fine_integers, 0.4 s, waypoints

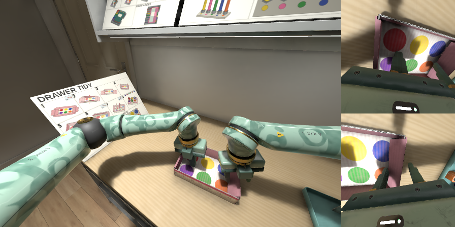R 471 -164 838, 3 -24 -97, 10 -96 25, 53. L 512 -15 814, -3 -21 -98, -22 -95 22, 0. Base. Camera 224 18 1238, 82 17 -55, 21 -98 0
47077,-16430,83792,28909,1450,245,5319,51178,-1455,81448,29052,-3316,-125,0,0,0,0

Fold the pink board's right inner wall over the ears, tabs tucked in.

47253,-16421,84556,27315,5052,948,6742,51140,-1473,80955,29068,-3425,-144,10,-2,-11,0
